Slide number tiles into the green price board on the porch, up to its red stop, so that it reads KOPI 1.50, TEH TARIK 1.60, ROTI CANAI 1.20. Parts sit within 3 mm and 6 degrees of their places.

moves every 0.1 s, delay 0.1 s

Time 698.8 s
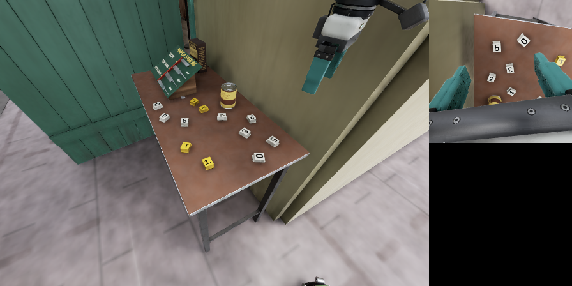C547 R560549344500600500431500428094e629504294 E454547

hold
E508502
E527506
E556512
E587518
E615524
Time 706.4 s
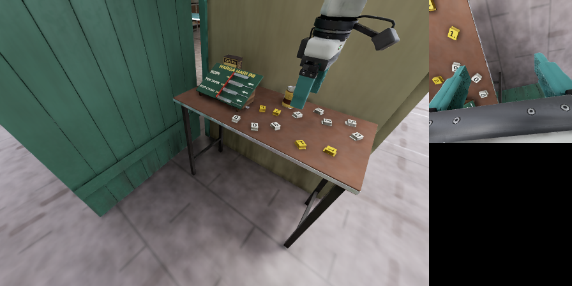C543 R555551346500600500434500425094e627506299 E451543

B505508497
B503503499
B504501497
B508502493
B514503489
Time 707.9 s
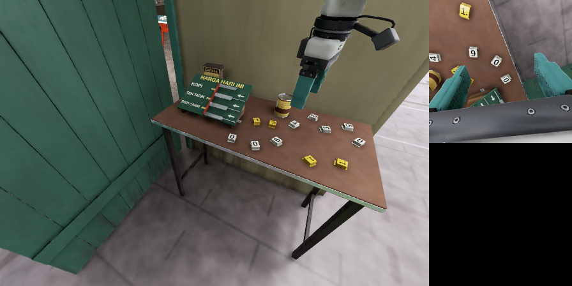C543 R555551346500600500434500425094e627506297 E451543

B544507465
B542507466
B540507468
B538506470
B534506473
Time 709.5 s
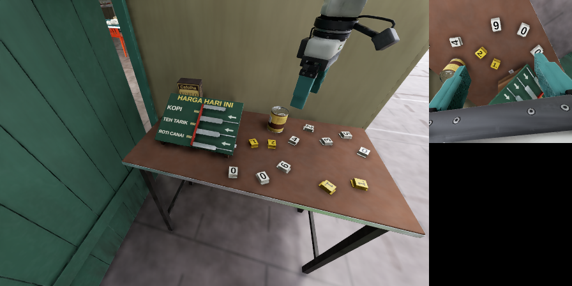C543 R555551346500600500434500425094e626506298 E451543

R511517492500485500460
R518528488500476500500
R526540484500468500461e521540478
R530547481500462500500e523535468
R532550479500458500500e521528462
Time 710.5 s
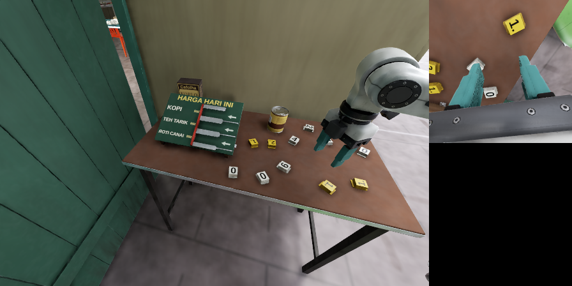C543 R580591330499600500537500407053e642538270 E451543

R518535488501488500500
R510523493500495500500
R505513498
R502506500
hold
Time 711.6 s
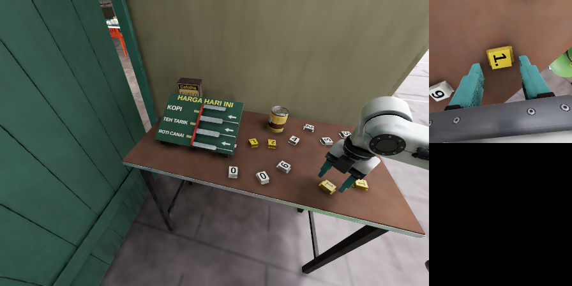C543 R589610324500600500556500417053e643549257 E451543

R500515500
R500509500
R500504500
R500501500
hold
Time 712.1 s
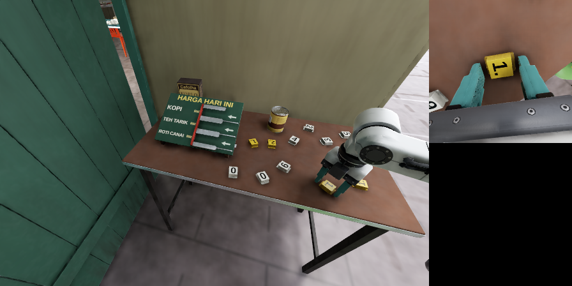C543 R589616324500600500556500417047e642553257 E451543

hold
hold
hold
R500495500500500500490
R500490500500500500490
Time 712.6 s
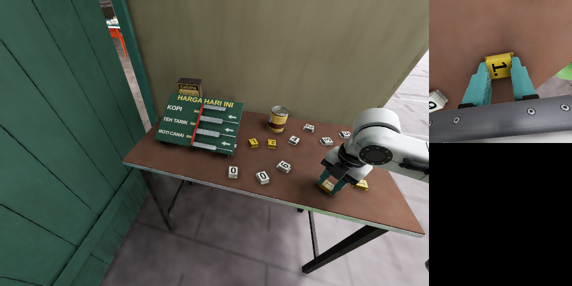C543 R589616324500600500556500417031e642553257 E451543

R496484503501497500490
R491479507502492499500
R481476515504483498500
R471476522505474498500
R464480528506468496500
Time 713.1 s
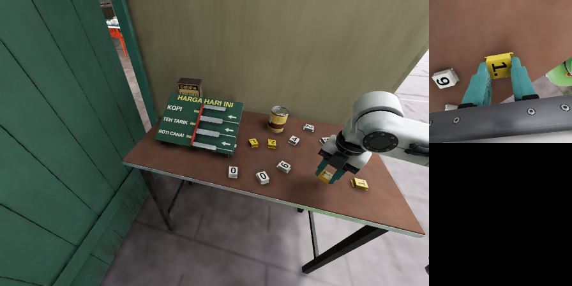C543 R583606329502600504571502429031e643547263 E451543

R460484531507464495500
R458486533507463494500
R458486533507463492500
R458486533507463491500
R458486532506463490500
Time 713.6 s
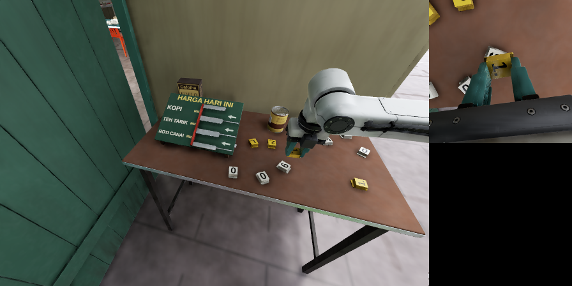C543 R561598346506598519599496489031e634539291 E451543

R458486532506464489500
R458486532506464488500
R458486533505464487500
R459487533505465486500
R459487533505465485500
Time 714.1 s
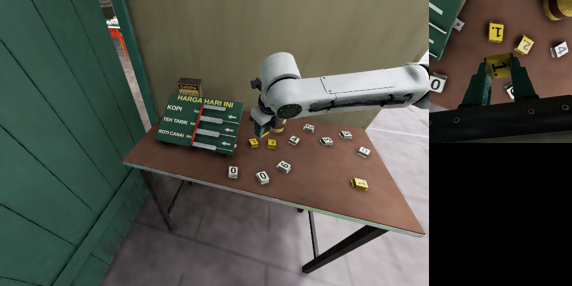C543 R538590364510594534581472552031e616529315 E451543

R459489533504466484500e455475529
R462491531504469484500e458478524
R469494528503474485500e463488519
R479499521502482489500e476495512
R488502514501489494500e487497506
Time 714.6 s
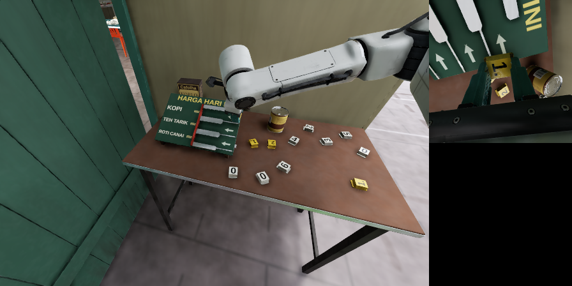C543 R519586380514588546531452582031e593518330 E451543

R496503507501495498500
R500503503
hold
R500500500
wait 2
R500501502
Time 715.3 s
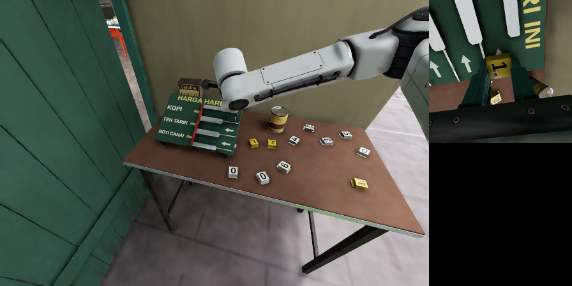C543 R517587383514587548524450583031e589518332 E451543

R500503503
R499505503
R499505503
R496504504
R493503503
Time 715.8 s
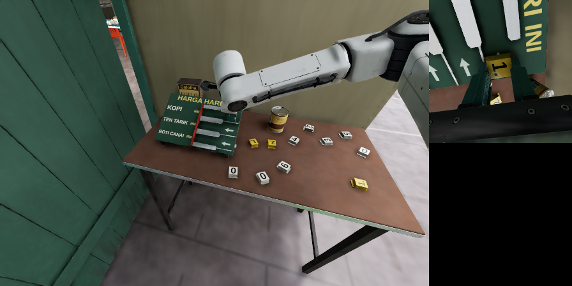C543 R516589384514587548524450583031e589519332 E451543

R489501503
R487500503
R484499504
R481499505
R476499507
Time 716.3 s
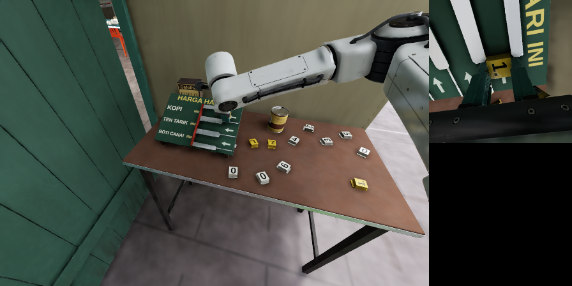C543 R510590386514587548524450583031e583521335 E451543

R473500507
R471500508
R471499508
R477499506
R483499504
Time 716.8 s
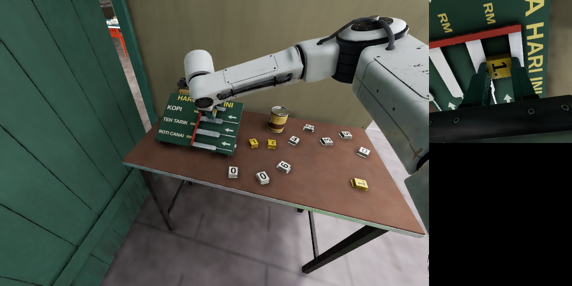C543 R496590391514587548524450583031e569523339 E451543

R489499503
R493499502500500500517
R497499501
R498499500
hold
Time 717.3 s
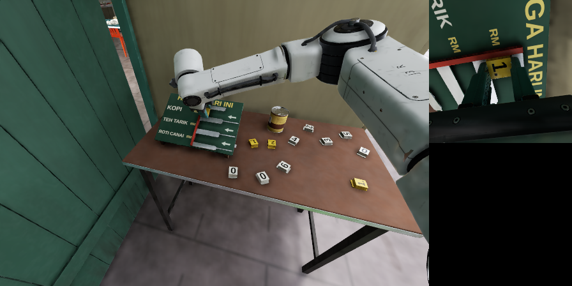C543 R491590392514587548524450583031e563524340 E451543

hold
hold
hold
hold
hold
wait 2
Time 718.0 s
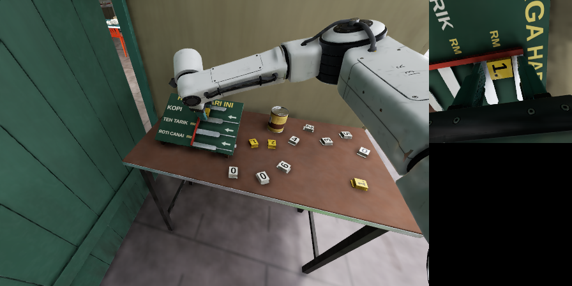C543 R490590392514587548524450583048e563524339 E451543

hold
R500495497
R500490495
R503485492501503502500
R508483490500508505504
R518483490500516509500
R529486491500524513500e530497494
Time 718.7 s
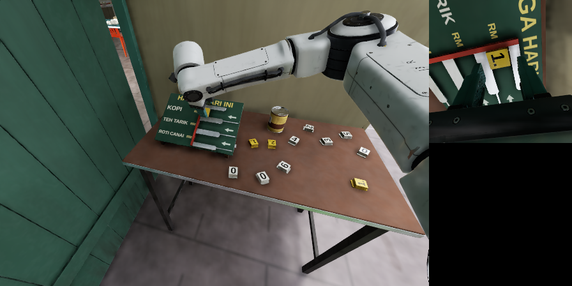C543 R492584389513587548530451582048e566521339 E451543

R539493494501530516500e539503491
R544499498501534518500e542511489
R546503500500536518500e542514487
R547503500500536518500
R547504500500537517500
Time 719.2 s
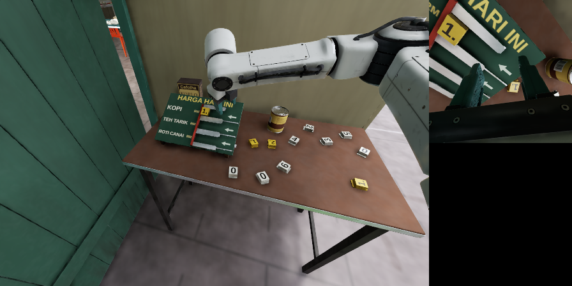C543 R512581386512590542581467549052e586524334 E451543

R547504501500537516500
R546504501499537515500
R546504501499537515500
R546504501500538515500e529515479
R547504500500538514500
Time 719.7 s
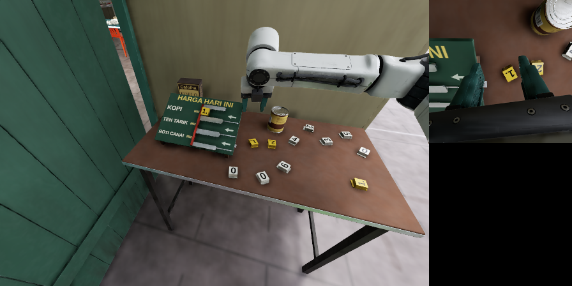C543 R537583387509594533599496484052e606534323 E451543

R547505500499538513500
R546506501498538512500
R546506501498539511500
R547506500498539511500e517512480
R547507500499539511500e515512481
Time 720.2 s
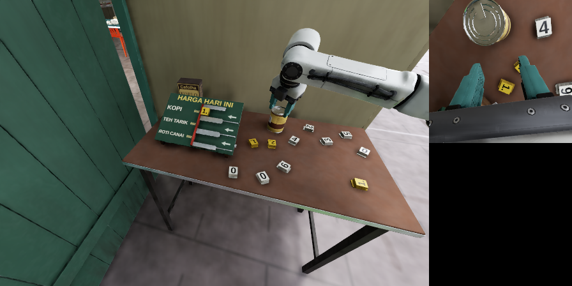C543 R560586387507596526567515428052e618543312 E451543

R546507501498539510500e513512482
R546509501498539509500e510512485
R547508501498539508500e508510487
R547509500497539507500e506511488
R546508500497539507500e505508490
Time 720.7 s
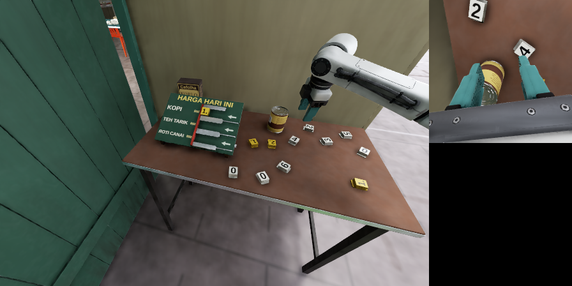C543 R586590387505598518498518402052e625549303 E451543

R546509500497539506500e504506492
R546509501497540505500e502505495
R546510501497540505500e500506497
R546511501497540504500e499504499
R547514500497540503500e498503502
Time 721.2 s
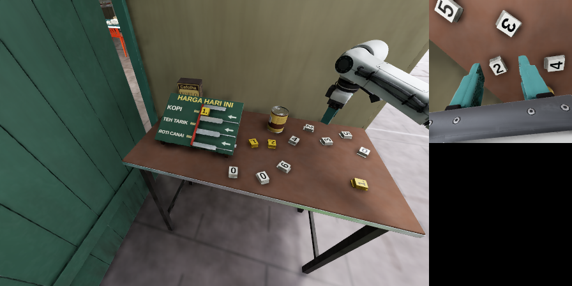C543 R613596388502600509424507435052e626553299 E451543

R546518500497539503500e496503505
R542520500497536502500e494502509
R536520501497531501500
R525519501498521501500
R514516500499512500500
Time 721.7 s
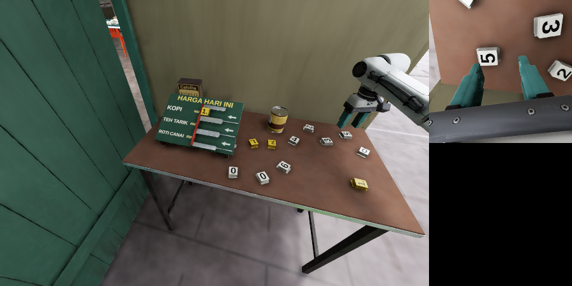C543 R637605388500600501400500498052e623554302 E451543

R506511500500506499500
R502507500
R500503500500500500500
hold
hold
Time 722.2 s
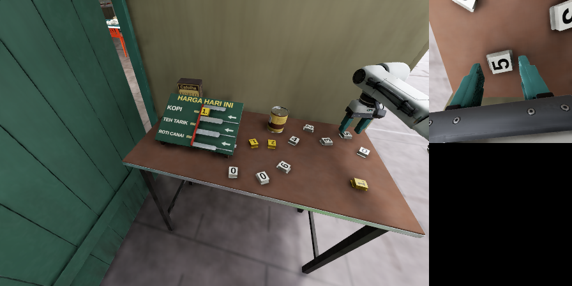C543 R640611388500600500401500510052e622556304 E451543

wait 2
R500501500500499500500
R500504500500498500500
R500509499500498500500
R500512499500498500475
R500510500
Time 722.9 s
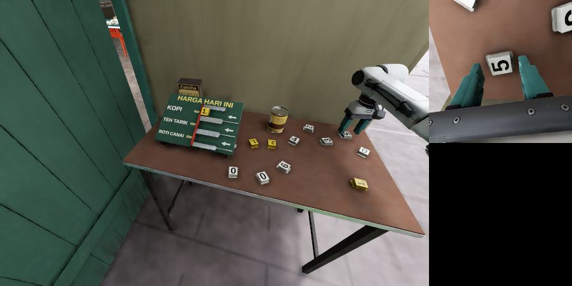C543 R640613388500600500400500508052e621557304 E451543

R500506500
hold
R500501500
hold
R500500500500500500492
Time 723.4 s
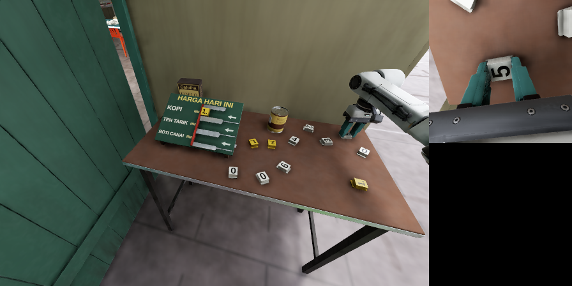C543 R641616388500600500400500507033e621559304 E451543

hold
hold
R500495500500500500490
R499490500
R494483500501498500500
R486479499502496499500e509495492
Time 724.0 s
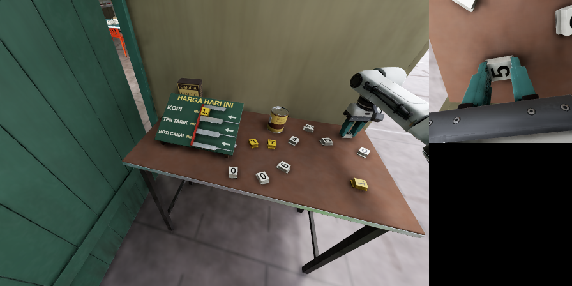C543 R640615388500600500400500507031e621558304 E451543

R472477498503491499500e511497487
R457477497504486498500
R445481497506483498500
R439485496506481497500
R436488496506480496500e499508497
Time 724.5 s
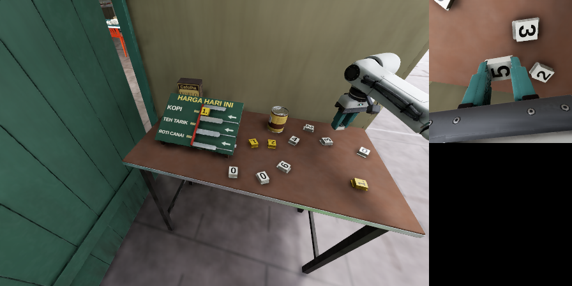C543 R622603387503600508401504487031e626558298 E451543

R436488496506480496500e498503501
R436488497506480496500
R436488497506480495500
R436489496506480494500
R437488496506480493500e487495519
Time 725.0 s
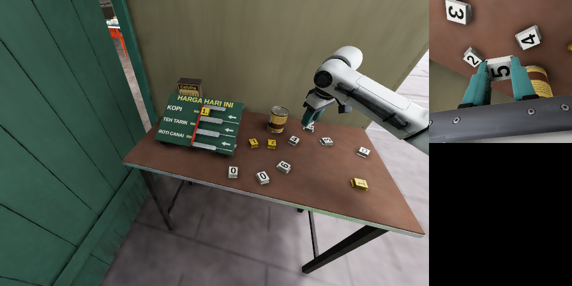C543 R588596385506598521413516453031e623561299 E451543

R436487496506481493500e485491523
R436487497506481493500e481490526
R437488497505481492500e477487529
R437488497505481491500e476472532
R437489496505481490500e471468534
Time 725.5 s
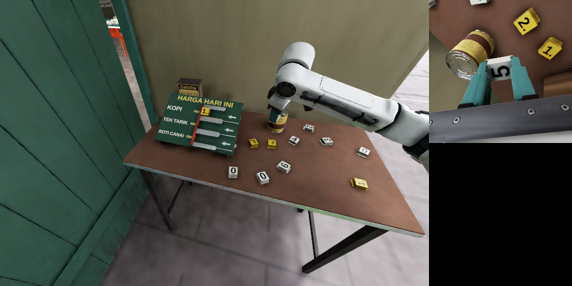C543 R557590383509594533435531430031e614556312 E451543

R439490497505482490500e466476532
R443493499505484491500e461486529
R451495501504486492500e465489523
R467499502503490495500e474493515
R482502502502494497500
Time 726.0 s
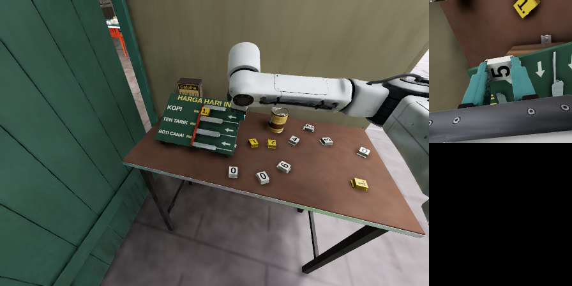C543 R522585382514588546471548417031e595544329 E451543

R492504502
R498503502
hold
hold
R500500500
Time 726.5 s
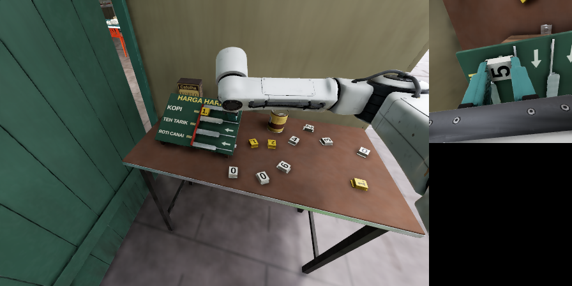C543 R517587383513586548476550417031e591544331 E451543

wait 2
R499502501
R498504503
R498505504
R498505504
R495505503
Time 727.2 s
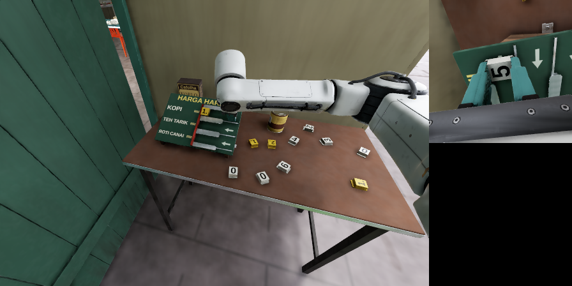C543 R516589384513587548476550417031e590545331 E451543

R492503503
R490501503
R487500503
R484500504
R482500505
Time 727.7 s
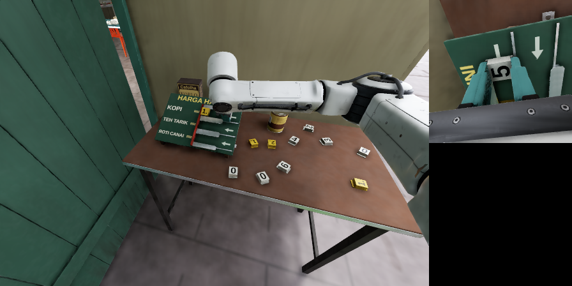C543 R512590386513587548476550417031e586546333 E451543

R478499506
R475499507e476496508
R478500506e478495507
R484500505
R489499503
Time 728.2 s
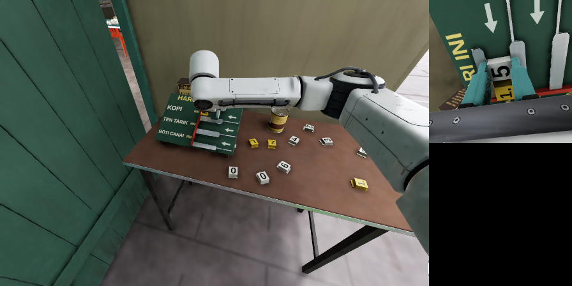C543 R500590389514587548476550417031e574545337 E451543

R493500502500500500517
R497499501
hold
hold
hold
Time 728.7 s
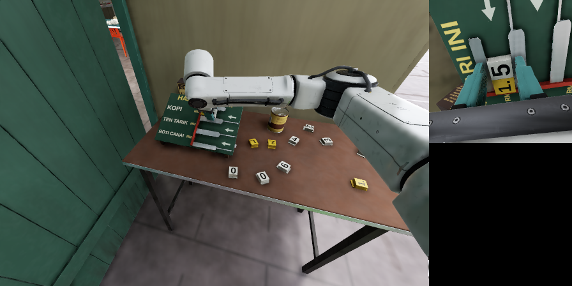C543 R497590390514587548476550417047e571544337 E451543

hold
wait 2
R500497498
R500493495
R504489492498502502500
R511488490494506505504
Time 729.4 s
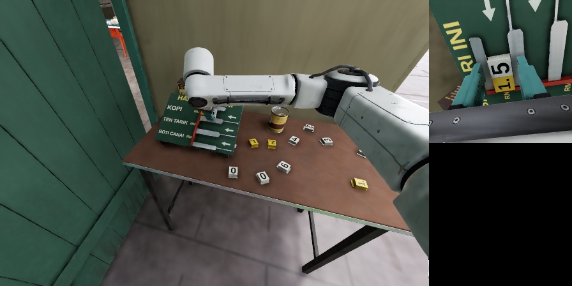C543 R497588389513587548476550417048e571544338 E451543

R526492487488512509500e526494494
R540497485483519512500e537493490
R552501485479523513500e545494485
R557505485478524512500e546494482
R561505486481521509500e546499478
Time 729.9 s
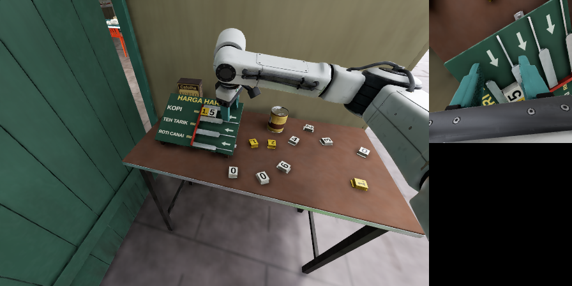C543 R516586382506598519444519420052e586542333 E451543

R562505487485516506500e544504475
R562506489491509503500e545493472
R562506491e543489470
R563506491499501499500e539495468
R562507491e536502466
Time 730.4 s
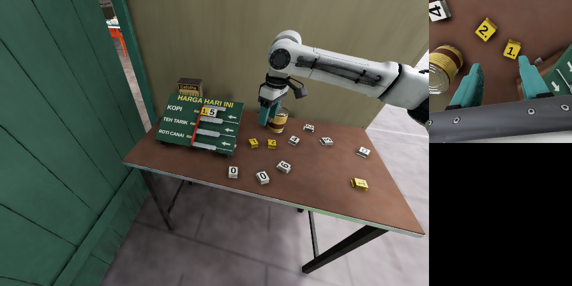C543 R546589376500600501428500431052e611539319 E451543

R562508491e533505465
R562509492500500500500e530506464
R562509492e527504464
R562510492e523503466
R562511492e519503469
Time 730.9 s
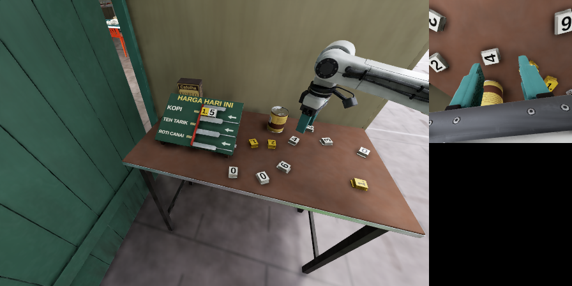C543 R584594371500600500428500431052e628541300 E451543

R562512492
R562513491
R562513491
R561514492e509503478
R561515492e507502482
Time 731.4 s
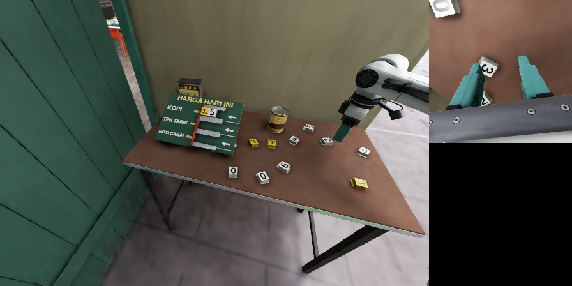C543 R617601366500600500428500431052e637545284 E451543

R556516492e505503486
R548517493e502508491
R533515496e500511495
R520512497e499511498
R509508499
